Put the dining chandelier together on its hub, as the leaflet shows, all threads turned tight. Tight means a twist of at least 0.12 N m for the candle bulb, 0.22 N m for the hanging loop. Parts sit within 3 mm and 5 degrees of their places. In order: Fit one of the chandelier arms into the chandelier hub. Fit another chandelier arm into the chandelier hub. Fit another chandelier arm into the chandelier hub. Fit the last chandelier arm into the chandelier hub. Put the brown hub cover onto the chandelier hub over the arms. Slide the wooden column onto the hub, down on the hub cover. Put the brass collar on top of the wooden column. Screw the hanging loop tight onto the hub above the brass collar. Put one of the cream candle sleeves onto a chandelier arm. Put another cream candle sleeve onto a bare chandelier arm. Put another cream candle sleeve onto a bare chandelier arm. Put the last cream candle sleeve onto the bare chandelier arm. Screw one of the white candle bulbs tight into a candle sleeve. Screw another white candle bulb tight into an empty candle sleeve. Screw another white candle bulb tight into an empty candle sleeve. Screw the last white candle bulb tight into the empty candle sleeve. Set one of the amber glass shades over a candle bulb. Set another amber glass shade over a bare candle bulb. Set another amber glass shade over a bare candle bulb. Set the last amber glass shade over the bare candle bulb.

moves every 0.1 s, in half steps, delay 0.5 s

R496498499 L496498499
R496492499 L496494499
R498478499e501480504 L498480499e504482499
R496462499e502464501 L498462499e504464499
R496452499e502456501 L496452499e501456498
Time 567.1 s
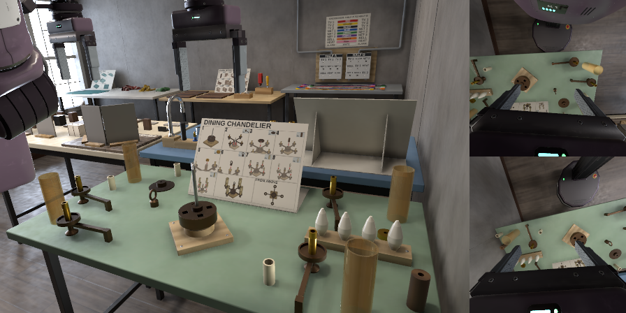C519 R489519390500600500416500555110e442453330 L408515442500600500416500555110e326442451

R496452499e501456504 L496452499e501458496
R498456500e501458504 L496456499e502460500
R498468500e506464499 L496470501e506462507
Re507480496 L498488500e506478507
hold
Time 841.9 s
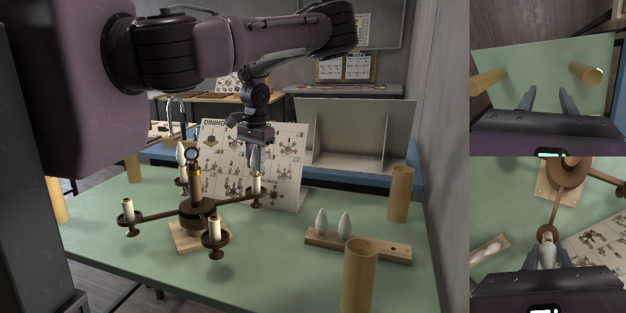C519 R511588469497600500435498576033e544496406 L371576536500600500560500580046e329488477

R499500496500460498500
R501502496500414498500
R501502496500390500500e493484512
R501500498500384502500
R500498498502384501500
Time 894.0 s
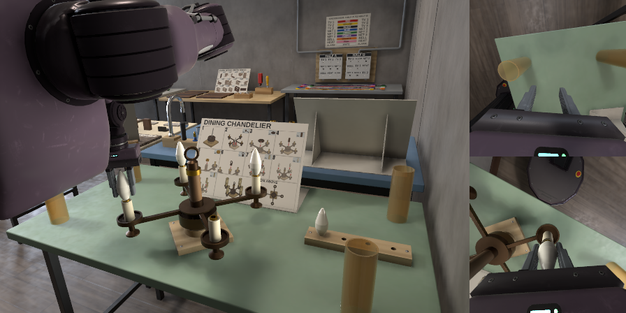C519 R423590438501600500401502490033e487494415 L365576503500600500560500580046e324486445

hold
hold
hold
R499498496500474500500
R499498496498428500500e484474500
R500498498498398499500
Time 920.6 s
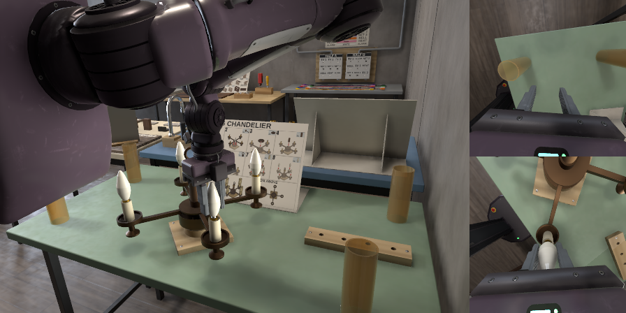C519 R483589410500600501589500545033e538488371 L365576503500600500560500580046e324487445

R500500500500614502500
R500500500500614502500e499508502
R500500500500614502500
R500500500500612502500
R500500500500612502500
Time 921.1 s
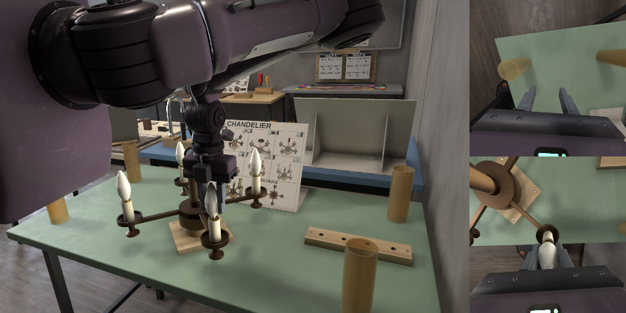C519 R483589410499600501583501444033e539492370 L365576503500600500560500580046e324487445

R500500500500614502500e500506500
R500500500500614502500
R499500502500614500500
R499500502500614500500e496494509
R500500502500614502500e499488502
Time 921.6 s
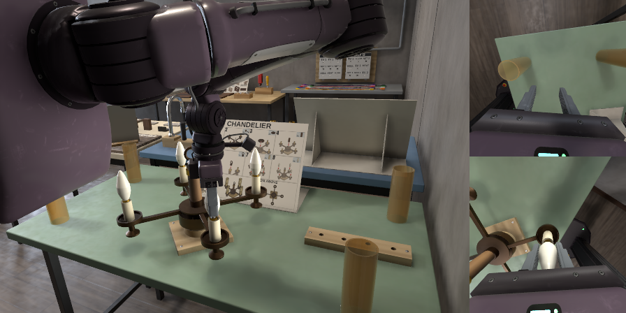C519 R483589409499600501491501400033e540495369 L365576503500600500560500580046e324487445

R500502502500614502500
R500502502500612502500e499506502
R500502502500604502500
R500500502500566500500
R500500500500524500500
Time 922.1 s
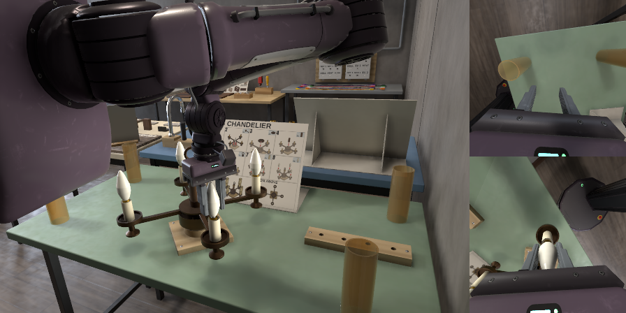C519 R483589409499600501408500461033e540495369 L365576503500600500560500580046e324487445

hold
hold
R500500498500500500500
hold
hold
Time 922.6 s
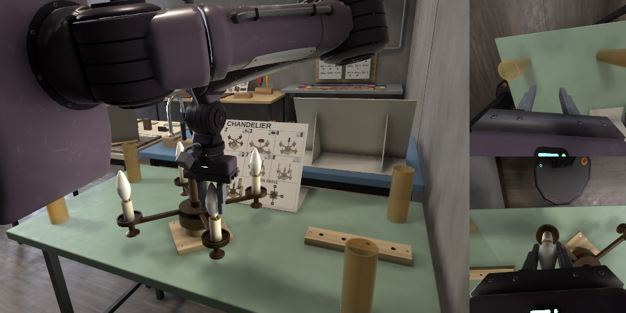C519 R483589409499600501409499541033e541496368 L365576503500600500560500580046e324487445

hold
R500500498500500500500
hold
hold
hold
R500498498500500500512
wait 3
R501500498
hold
hold
R500500498502470500500
R500500500501422498500
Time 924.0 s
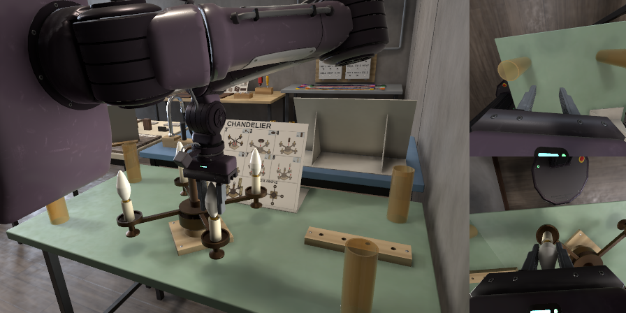C519 R483589409499600502409499542041e541496368 L365576503500600500560500580046e324487445

R500500500501394498500e494490510
R500500498500388498500
R500498498500388498500
R501500498501388498500e497490505
R501500498502386500500
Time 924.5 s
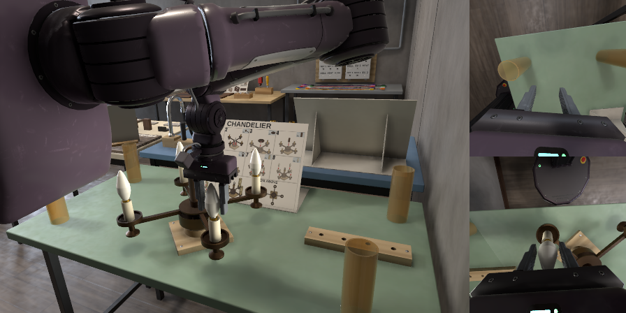C519 R483589410499600502403499526045e541496369 L365576503500600500560500580046e324487445

R501498498500386500500
R501498496500386498500e496488507
R499500496501386498500
R500500498501388498500e494486510
R501498498501388498500
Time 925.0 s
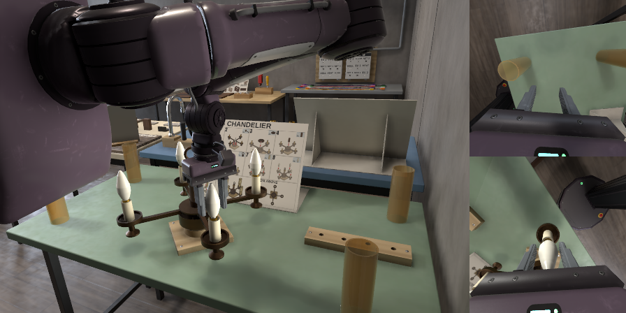C519 R483589410499600502439501421045e540493369 L365576503500600500560500580046e324487445

R501498498502386500500
R501500498500386500500e495488505
R501500498501388498500
R500498498501388498500
R500498498501386498500e494486508
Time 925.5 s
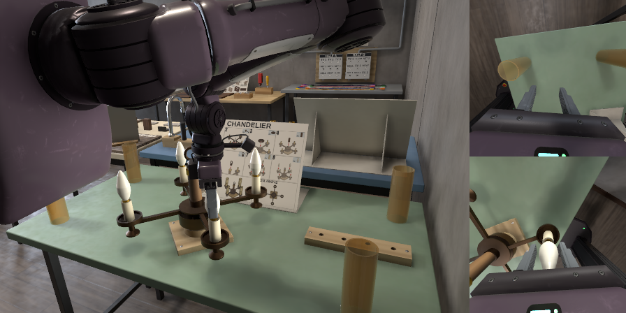C519 R483589410500600501530501405045e539490371 L365576503500600500560500580046e324487445

R501500498500386498500
R499500496500386500500
R501498498500388500500e501506498
R501498498501388498500
R501500496501388498500
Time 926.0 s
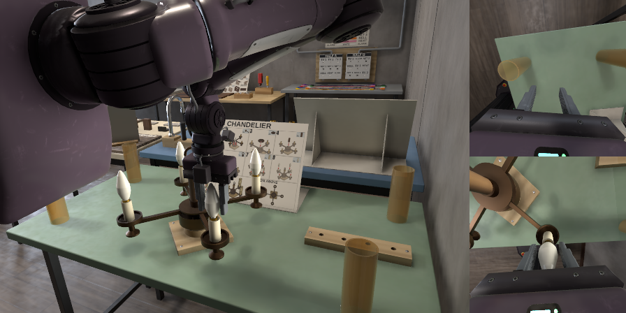C519 R483589410500600501598500480045e538486372 L365576503500600500560500580046e324487445

R500500498500416500500
R500500498500462500500
hold
hold
R501498498500500500481
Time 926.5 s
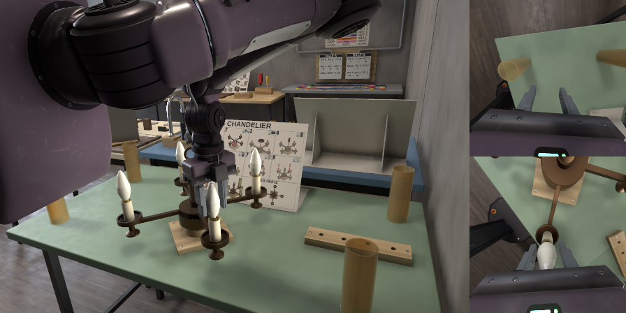C519 R483589410500600502564499576045e538486372 L365576503500600500560500580046e324487445

hold
hold
hold
hold
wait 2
R500500498500530500492
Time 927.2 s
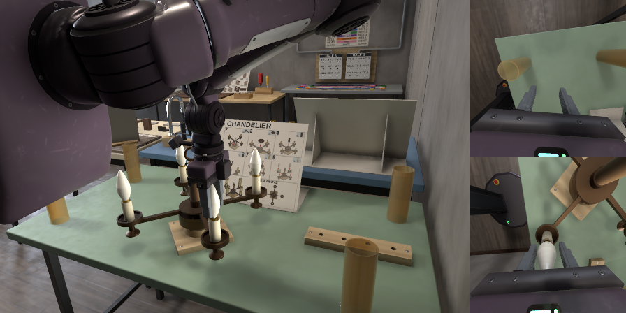C519 R483589410500600502541499591045e537485372 L365576503500600500560500580046e324487445

R500500498500576502500e502506500
R501500498500604502500
R501500498500612502500
R500500498500614502500
R500498498500614500500e501510504
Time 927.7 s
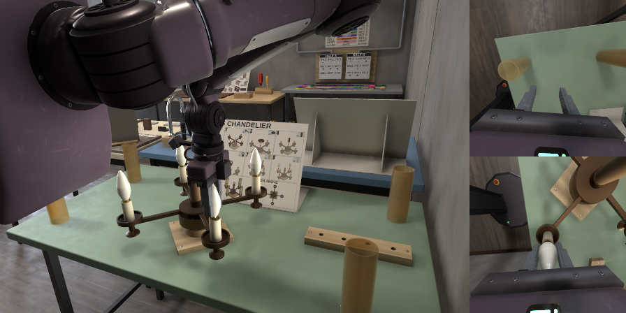C519 R483589410500600501549499587033e538486372 L365576503500600500560500580046e324487445

R500498498500612500500
R501500498500612502500
R501500498500614502500e503510495
R500500498500614502500
R500498500500614502500
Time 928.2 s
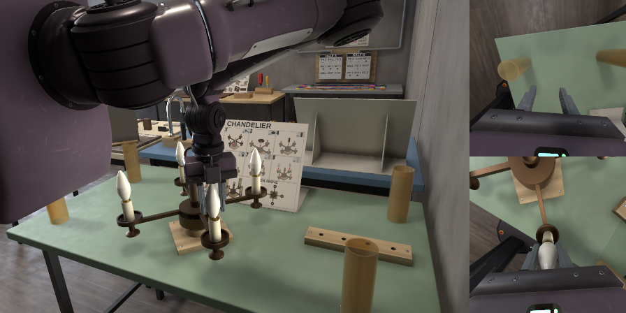C519 R483589410500600501600500502033e539489371 L365576503500600500560500580046e324487445

R500500500500614500500e502508501
R500500500500612500500
R500500500500612502500
R500500500500614502500
R500500500500614502500e500506500
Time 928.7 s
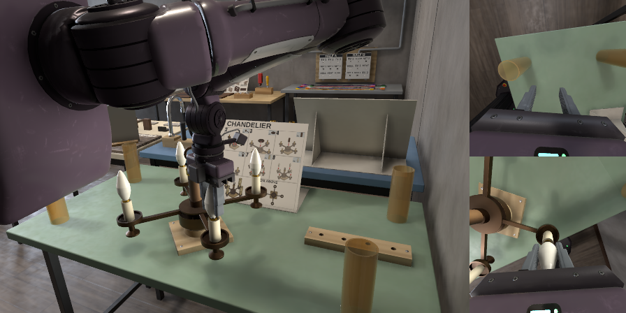C519 R483589409499600501550501413033e540493370 L365576503500600500560500580046e324487445

R500502500500614500500
R500500500500614500500
R500500502500614502500e499496502
R500502502500614502500e497490505
R499502502500614502500
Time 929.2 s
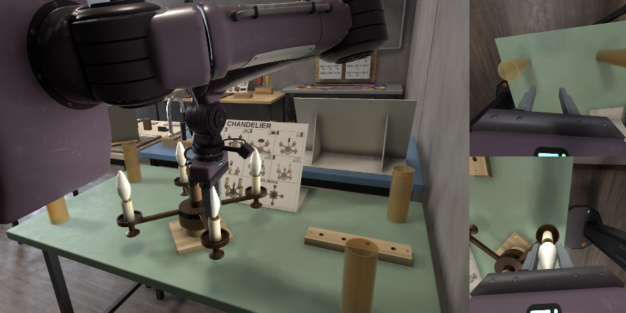C519 R483589409499600501448500414033e540495369 L365576503500600500560500580046e324487445

R498502500500612502500e497506505
R500500502500582500500
R500500502500538500500
hold
hold
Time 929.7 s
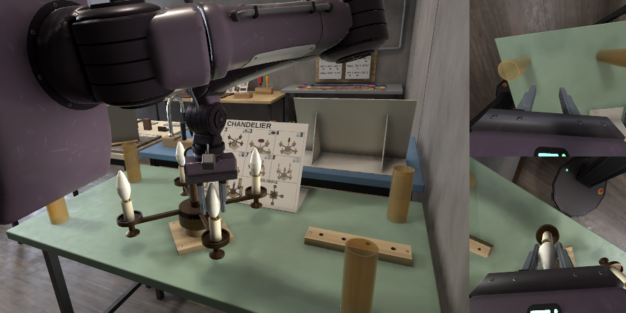C519 R483589409499600502401499515033e540496369 L365576503500600500560500580046e324487445

R500500498500500500500
hold
hold
hold
R500500498500500500500
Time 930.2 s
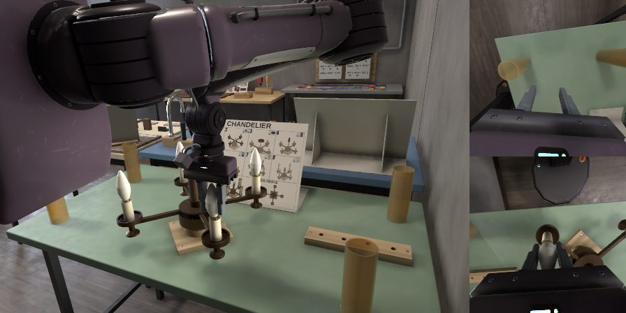C519 R483589409499600502409499542033e540496369 L365576503500600500560500580046e324487445

hold
hold
hold
R500498498500500500512
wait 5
R501500498500498500500
R501502498502464500500
R500502498502420500500
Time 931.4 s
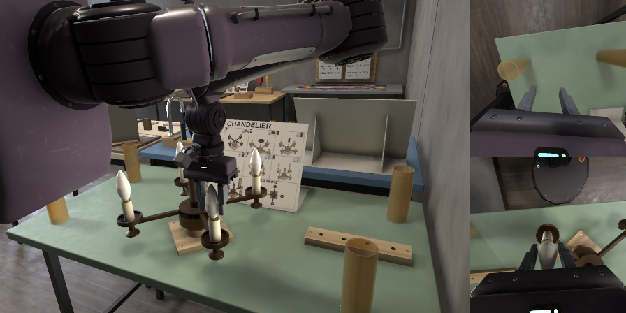C519 R483589410499600502409499542045e540496369 L365576503500600500560500580046e324487445

R500500498501394498500e496492507
R502500500501388498500
R501498498500388498500e496488507
R500498498500388498500
R500500498501388498500
R501500496501388498500e497488505
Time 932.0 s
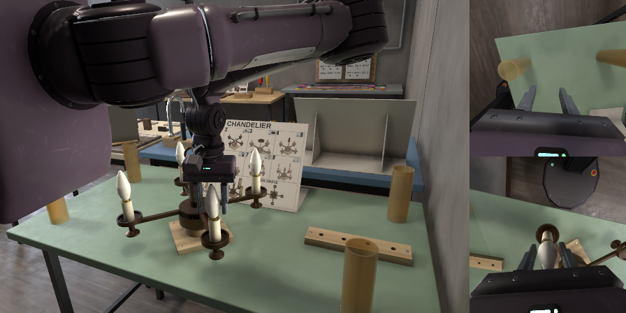C519 R483589410499600502402500482045e540495369 L365576503500600500560500580046e324487445

R501498498501388498500
R500498498500388498500
R500500498500388498500e494486510
R501500498502388500500
R501498498502388500500
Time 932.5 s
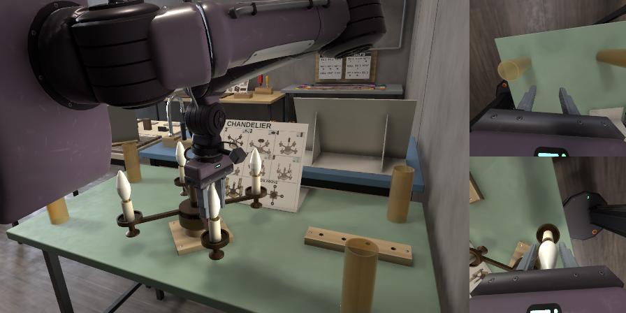C519 R483590410499600501457501410045e540492370 L365576503500600500560500580046e324487445

R501498498500388498500e496486507
R501500498500388498500
R500500498501388498500e494486508
R500500498502388500500
R500498498502388500500
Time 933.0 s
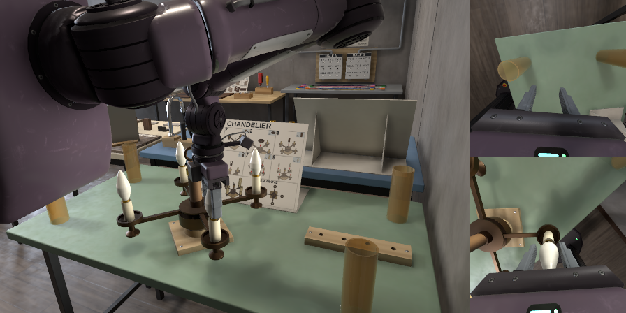C519 R483589410499600501566501425045e539490371 L365576503500600500560500580046e324487445

R501498496501388498500e502504500
R501498496501388498500
R501500498500388498500
R501500498500390498500
R500500498500422500500
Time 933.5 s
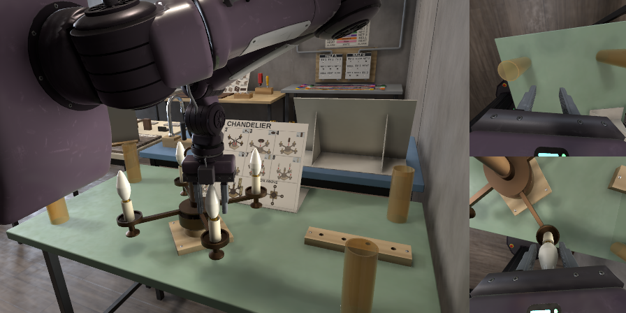C519 R483589410500600502598500521045e538486372 L365576503500600500560500580046e324487445

R500498498500466500500
hold
hold
R501500498500502500480
hold
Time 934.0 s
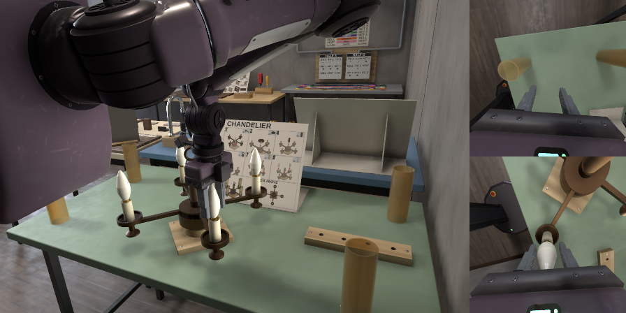C519 R483590410500600501548499588045e538486372 L365576503500600500560500580046e324487445

hold
hold
hold
hold
hold
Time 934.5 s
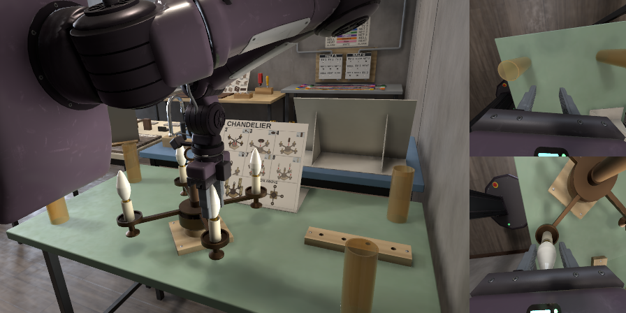C519 R483589410500600501546499589045e537485372 L365576503500600500560500580046e324487445

R500498498502534501500
R500500498500580502500
R500500498500606502500
R501498498500612500500
R501498498500614500500
R501498498500614502500e501510498
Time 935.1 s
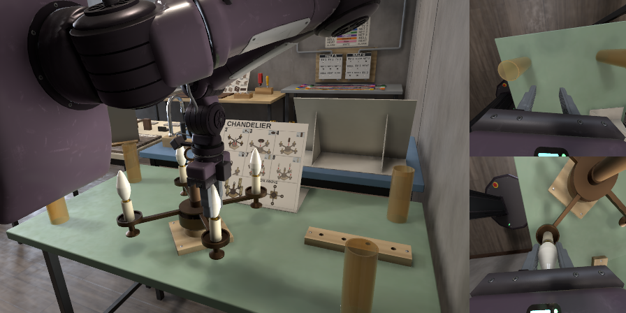C519 R483590410500600501555499584033e538486372 L365576503500600500560500580046e324487445

R500498498500614502500
R500498498500614502500
R501500498500612502500
R500500498500612502500e500508500
R500498498500614500500
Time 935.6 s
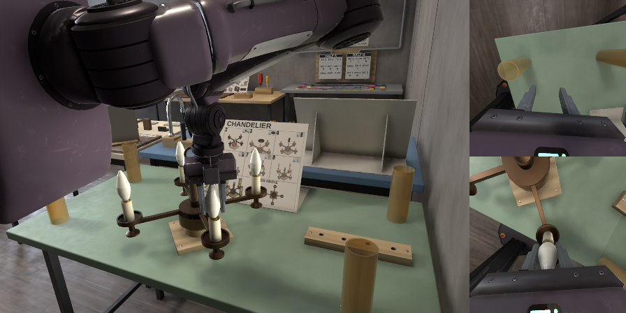C519 R483590410500600501600500495033e539490371 L365576503500600500560500580046e324487445

R500498500500614500500
R500498500500614502500
R500500500500614502500e500508500
R500500500500614502500
R500500500500614502500
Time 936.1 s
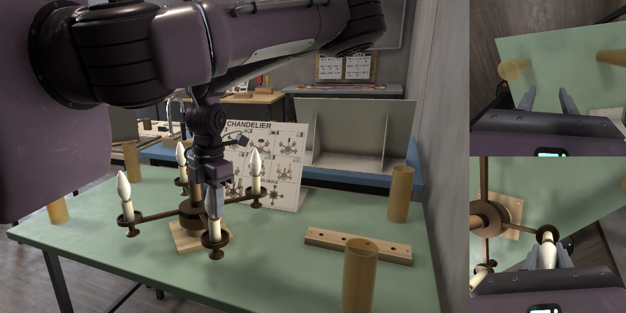C519 R483590410500600501534501406033e540493370 L365576503500600500560500580046e324487445

R500500500500614502500e501506498
R500500500500612502500e499486502
R500500500500600500500
R502498500500582500500
R502500500502560500500
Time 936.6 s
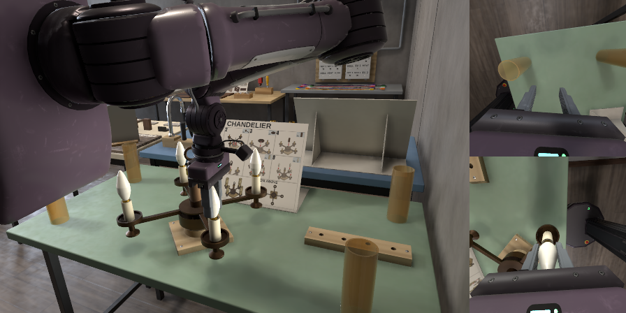C519 R483590409499600501442500419033e540497369 L365576503500600500560500580046e324487445

R502500500502542500500e497498505
R503498497500524500500
R503498497500512500500
hold
hold
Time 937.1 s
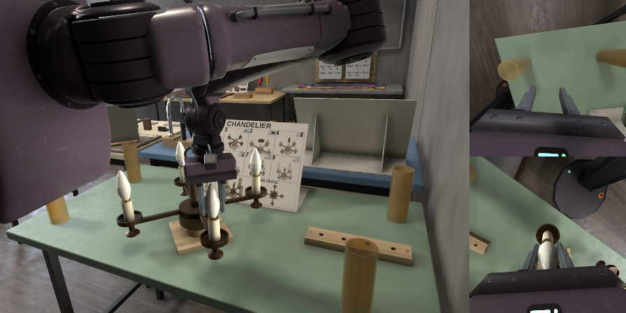C519 R483590410499600502401499486034e540496369 L365576503500600500560500580046e324487445

hold
R501500498500502500520
hold
hold
hold
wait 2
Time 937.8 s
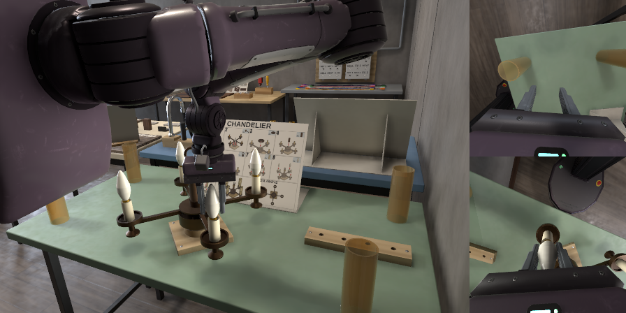C519 R483590410499600502400499496033e540496369 L365576503500600500560500580046e324487445

R499496496
R501488496500498500500
R501478498500496500500
R500464498502492500500e496470499
R500448498500486500500e493448498
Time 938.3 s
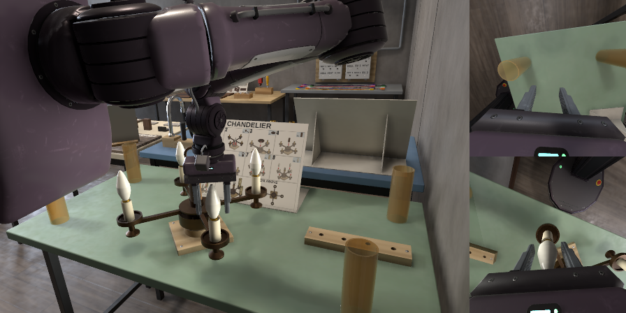C519 R483590410499600502400499497053e540496369 L365576503500600500560500580046e324487445

R500428498500478500500e493432487
R505414495500470500500e491426473
R523414492500464500500e497438453
R546434487498462500500e503458437
R572484482498460500500e512492433
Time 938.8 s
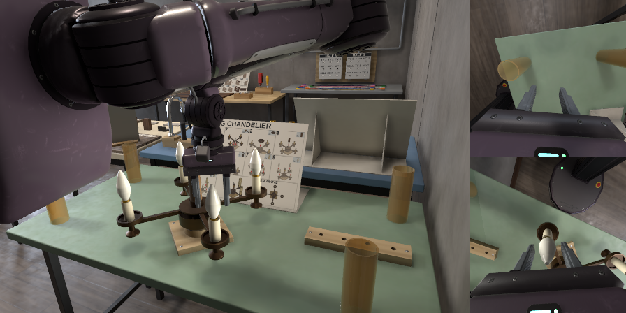C519 R483582410499600502400499491053e540489368 L365576503500600500560500580046e324487445

R590530480500460498500
R592558479500460498500
R584570481500460498500
R576574481500460498500
R566576484500462498500e508548475
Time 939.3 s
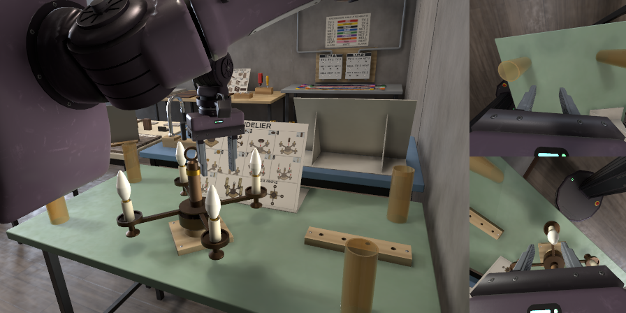C519 R492565408498600501409499458053e541477353 L365576503500600500560500580046e324487445

R550576486500466498500e508548484
R534570489501474498500e505540495
R519556495501482498500e503526505
R508540498500490498500e503520512
R501518498
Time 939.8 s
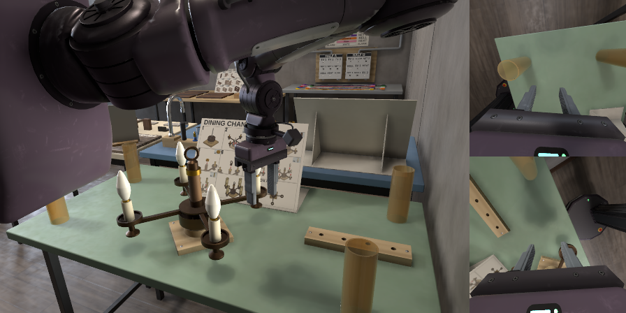C519 R514584403499600500430499428053e545490340 L365576503500600500560500580046e324487445

hold
hold
hold
R500496498 L500496498
R500486498e499486504 L500486498e505488505
